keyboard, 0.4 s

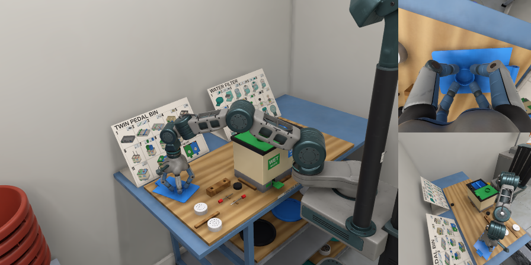R -171 884 1168, 0 100 0, -16 0 99, 39, tips 0 -29 157, 29 0 157, 0 29 157, -29 0 157. Base. Camera 926, -5 48 88, 100 10 0

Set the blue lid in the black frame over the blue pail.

> d1 r9 x15
